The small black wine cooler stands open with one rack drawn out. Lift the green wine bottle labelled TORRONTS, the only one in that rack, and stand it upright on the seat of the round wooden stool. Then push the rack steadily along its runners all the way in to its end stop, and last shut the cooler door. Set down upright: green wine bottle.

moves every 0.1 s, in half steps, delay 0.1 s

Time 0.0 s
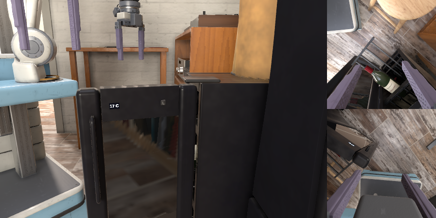C515 R449502356500600500433500426080e376425356 L472510448500600500567500574080e408417426

hold
L503510495497498497500
L510526486491498494500
L520552470482494488500
L531576454476492482500
L541596440468486478500
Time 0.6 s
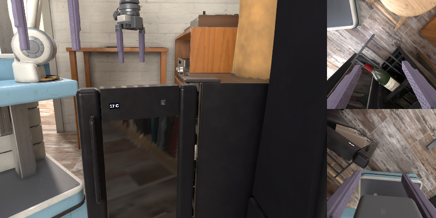C515 R449502356500600500433500426080e376425356 L474515445504600494566502575080e410418427

L549610431467480476500
L556614429467472476500
L560612430471466477500
L558602436476462480500
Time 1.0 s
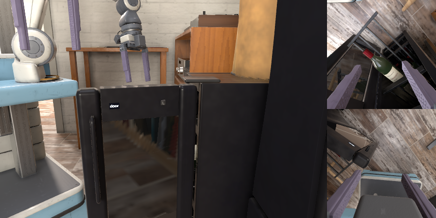C515 R449502356500600500433500426080e376425356 L482532434518596477558508581080e423420432

L557590444481460485500
L553580451484460488500
L552574453486460490500
L554568455487460493500
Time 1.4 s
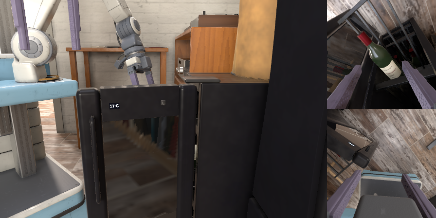C515 R449502356500600500433500426080e376425356 L490545425530591472543513589080e434424433

L556566456489456495500
L558564456491454496500
L555560458492452498500
L552554463492454498500
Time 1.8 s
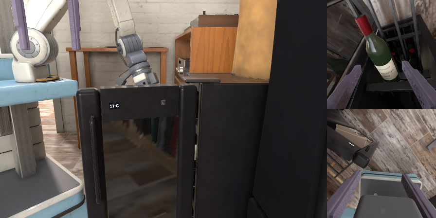C515 R449502356500600500433500426080e376425356 L499557417540588475519519596080e451433429

L542542471494462499500
L530530478496470499500
L517518488
L510508494
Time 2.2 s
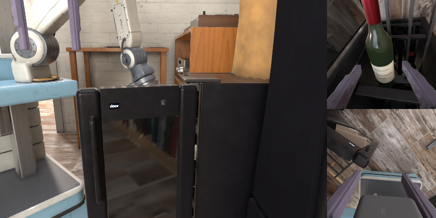C515 R449502356500600500433500426080e376425356 L505564413544588480500522598080e457437425

hold
hold
hold
L513514497
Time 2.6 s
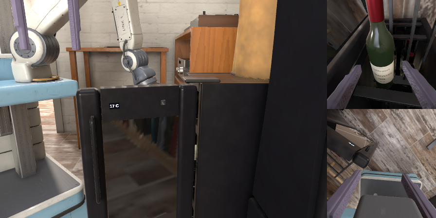C515 R449502356500600500433500426080e376425356 L507565412545587482497522597080e458438424

L526528494
L541546493500498502500
L547554491
L549556491
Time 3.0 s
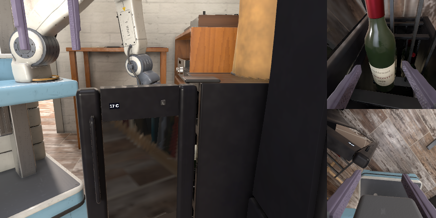C515 R449502356500600500433500426080e376425356 L512571411544588482496522597080e464444423

L547556491
L547554491
L545552490
L539544491
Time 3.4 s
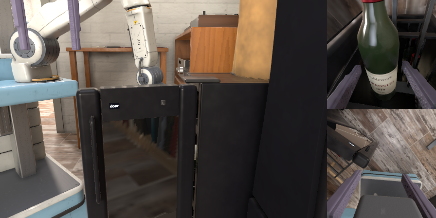C515 R449502356500600500433500426080e376425356 L519580409544588482495522597080e471453422

L530534493
L522524495
L517518496
L511512498
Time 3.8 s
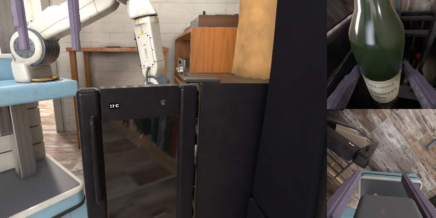C515 R449502356500600500433500426080e376425356 L523584408544588482496522597080e474458421

hold
L502502500
hold
L500500500500500498460
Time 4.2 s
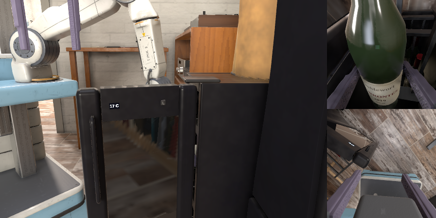C515 R449502356500600500433500426080e376425356 L525586408544588482496522597080e475459421

L500500500500500498460
L500500500500500500460
L500500500500500500490
L500500500500500500490
L500500500500500500490
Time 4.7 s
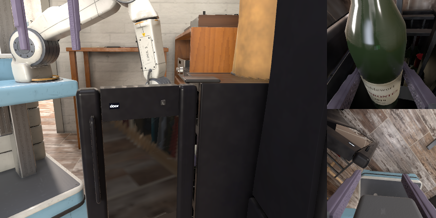C515 R449502356500600500433500426080e376425356 L525585408545588482496522597071e475459421

hold
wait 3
L496488501
L490476500
L470468497493500504500
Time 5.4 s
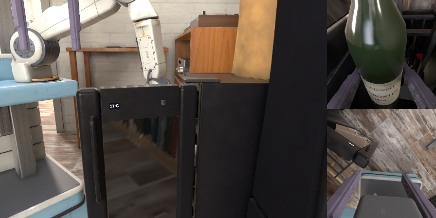C515 R449502356500600500433500426080e376425356 L524585408545588482496522597071e475459421

L452462495488500507500
L425460495479500511500
L405464494476498513500
L393464493472498516500
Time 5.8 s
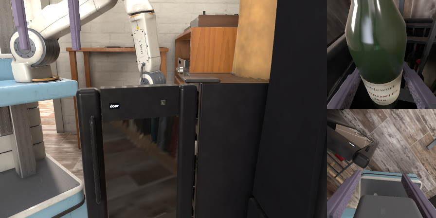C515 R449502356500600500433500426080e376425356 L514580407539588474494530595071e471453424

L389468492471498518500
L400464495476506525500
L414460500484514531500
L433456513495520532500
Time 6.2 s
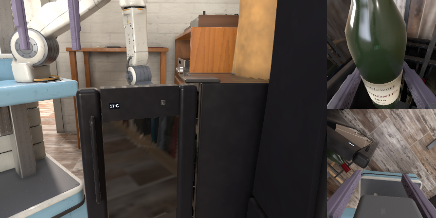C515 R449502356500600500433500426080e376425356 L499576406529588463491541591071e468449428

L447454524501520531500
L457448533504522528500
L459442544506522528500
L456434555505524530500
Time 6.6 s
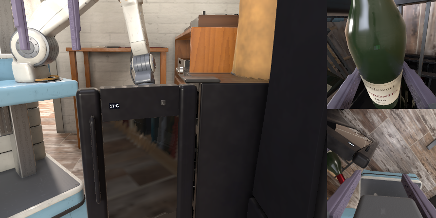C515 R449502356500600500433500426080e376425356 L490570409508591460494541591071e462443432

L452426571509524533500
L447418584510526537500
L444412600514526538500
L441408611516528539500
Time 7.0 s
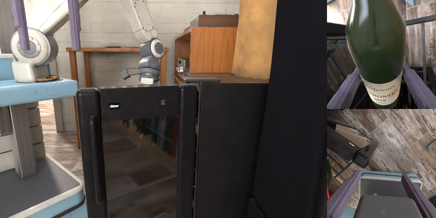C515 R449502356500600500433500426080e376425356 L481557422482592465501536593071e454436436

L443408620516528539500
L442410624516526539500
L443416628517526539500
L444422633518526537500
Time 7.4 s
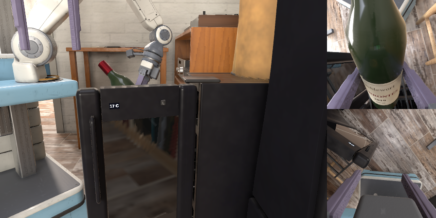C515 R449502356500600500433500426080e376425356 L473545439461589476507529595071e451434439

L445428635520526538500
L446434639520526536500
L446442641522526536500
L445448645522526536500
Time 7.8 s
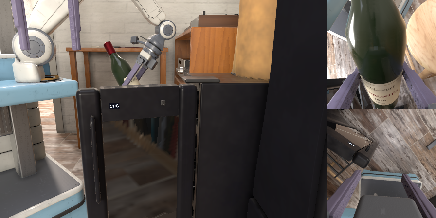C515 R449502356500600500433500426080e376425356 L463534463440580495517519597071e450435445

L447456648524526537500
L446464650524526537500
L448472650527526535500
L448478648527526535500
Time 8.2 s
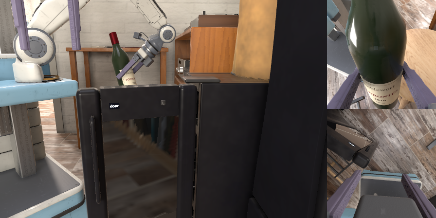C515 R449502356500600500433500426080e376425356 L455529487426566514528511595071e452439451

L452482641527526533500
L457486632526524531500
L466490607523520524500
L474492582518516519500
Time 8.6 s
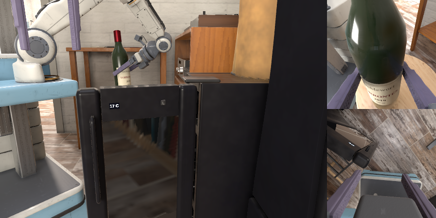C515 R449502356500600500433500426080e376425356 L448528506420552531538503592071e454444457

L486494550
L494494525
hold
hold
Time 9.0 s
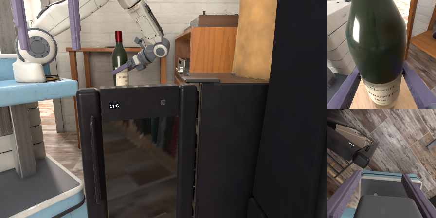C515 R449502356500600500433500426080e376425356 L446527514419545538543500590071e455447461

L500494500501500502500
hold
hold
L500510500
L500524500
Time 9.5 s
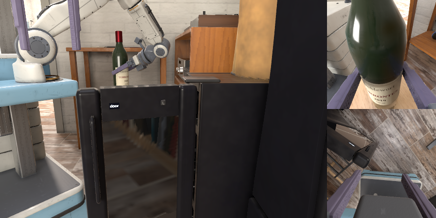C515 R449502356500600500433500426080e376425356 L446527515419544538543500590071e455447461

L500534500
L500534498
L500526498
L500520498
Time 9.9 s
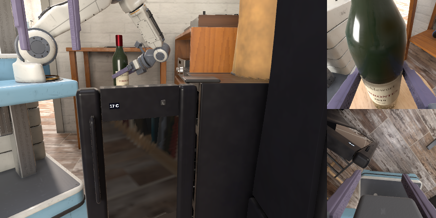C515 R449502356500600500433500426080e376425356 L446533515419544538543500590071e457451462

L500514500
L500512500
hold
hold
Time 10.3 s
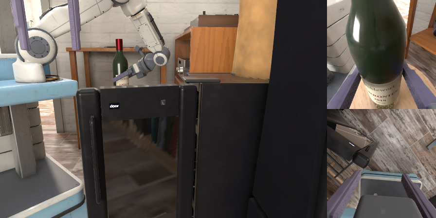C515 R449502356500600500433500426080e376425356 L446536515419544538543500590071e458452463

L500502498
hold
hold
L500506500500500500510
hold
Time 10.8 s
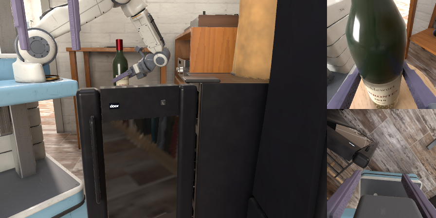C515 R449502356500600500433500426080e376425356 L446536515419544538543500590071e458452463

hold
hold
L507494496
L519482490
L535470484
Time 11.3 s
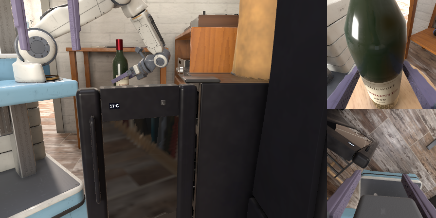C515 R449502356500600500433500426080e376425356 L446537515419544538543500590080e459453463

L548458479
L553456476
L549460477
L535472484
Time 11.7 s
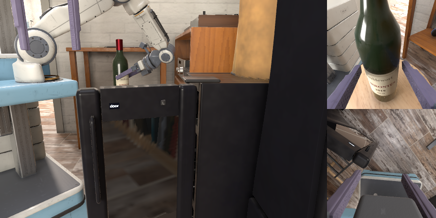C515 R449502356500600500433500426080e376425356 L452531511419544539543500590080e460452460

L519484490
hold
hold
hold
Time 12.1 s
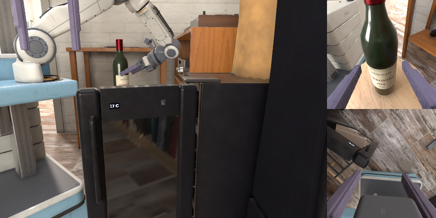C515 R449502356500600500433500426080e376425356 L457528509419544538543500590080e461451458

L505498495499506496500
L510498484498512491500
L509514463493520484500
L502536441492528482500
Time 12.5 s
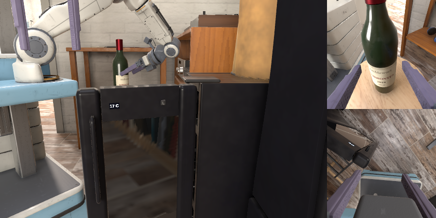C515 R449502356500600500433500426080e376425356 L458528508421546541546499589080e460450456

L492564420488532481500
L485584406486534480478
L479596398484532482500
L477600396481532483473
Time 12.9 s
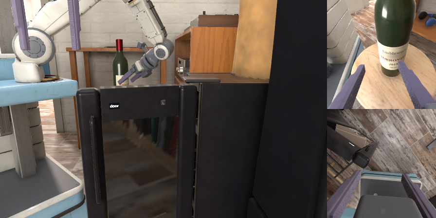C515 R449502356500600500433500426080e376425356 L456540494437558552563499578058e458442446

L476600394481530485500
L478600394480530487479
L481600391480530489500
L483598389480532489483
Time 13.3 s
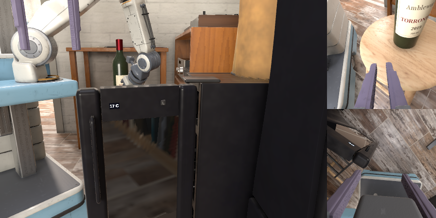C515 R449502356500600500433500426080e376425356 L453556477451567556575501566017e462443437

L485596388478534491500
L486594384476534490500
L491592383473536492500
L494590379473538492500
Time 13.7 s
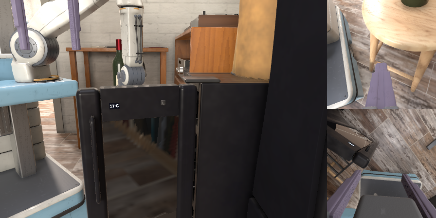C515 R449502356500600500433500426080e376425356 L451571458465576555587504550000e469450423

L496588378473538492500
L498584378473538492500
L499578385473538494500
L498568395475536494500
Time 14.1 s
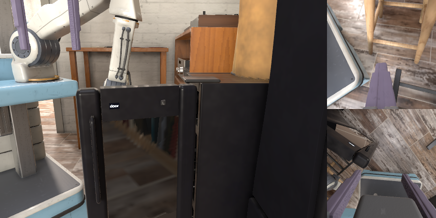C515 R449502356500600500433500426080e376425356 L450585439480584550596505529000e472459405

L499552416478528497500
L498538438484520498500
L501522463
L500510482494506499500
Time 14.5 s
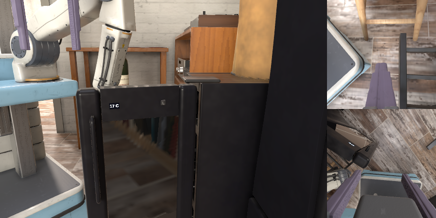C515 R449502356500600500433500426080e376425356 L450593428488589544599506515000e471464394

hold
hold
hold
hold
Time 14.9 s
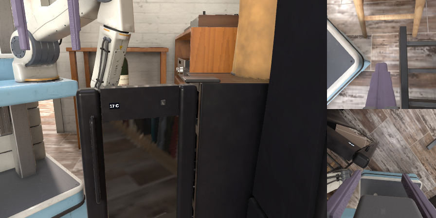C515 R449502356500600500433500426080e376425356 L450593427489590543599506514000e470464394

L518500502499502496500
L534500502498504491500
L550500504499506485500
L559500504500506484500
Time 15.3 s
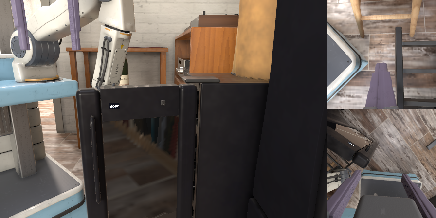C515 R449502356500600500433500426080e376425356 L454593427493590542599502513000e471463395

L569500504498508481500
L582500503499508477500
L592498503498510475500
L598498505498510473500
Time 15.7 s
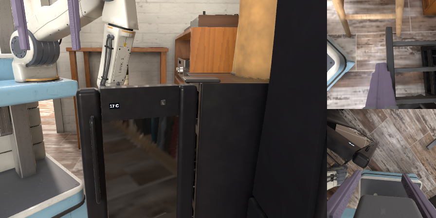C515 R449502356500600500433500426080e376425356 L464593428503591542599493509000e471463397

L600498503496510472500
L602498504498510473500
L602498504498512473500
L602498504499512471500
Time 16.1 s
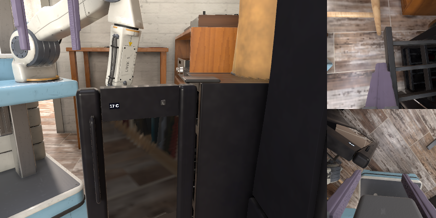C515 R449502356500600500433500426080e376425356 L480593428518590540598479504000e473462401

L600498503497512470500
L602498504497510470500
L602498504498510473500
L600498505498510473500
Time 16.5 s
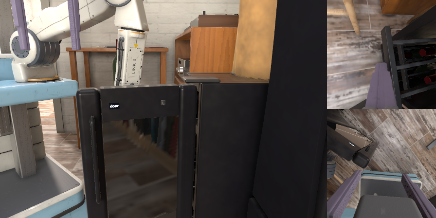C515 R449502356500600500433500426080e376425356 L498593429536586536593462498000e475465405

L600496505499512471500
L598496505497512470500
L587496504498512473500
L575498503497510477500
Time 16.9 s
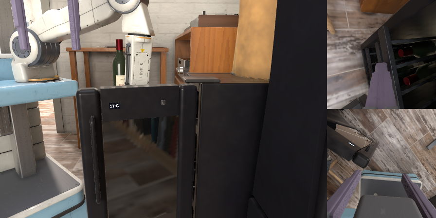C515 R449502356500600500433500426080e376425356 L513593429551580533585449493000e478469409

L557498501498506483500
L543498502499504487500
L531498501
L524498502
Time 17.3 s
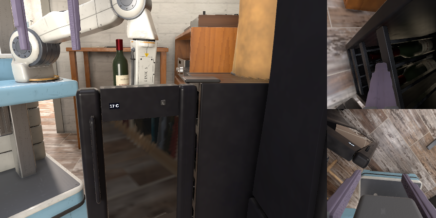C515 R449502356500600500433500426080e376425356 L521593430558576530581442491000e479471411

L516498500
hold
hold
hold
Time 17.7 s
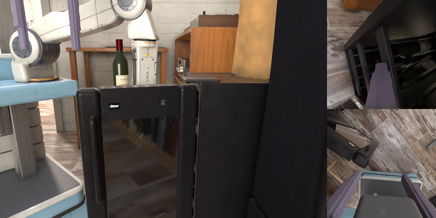C515 R449502356500600500433500426080e376425356 L522593430558576530581442491000e479471411

L494498499
L473496500
L448484512506500499500
L427468530511500505500
L433442556517500506500
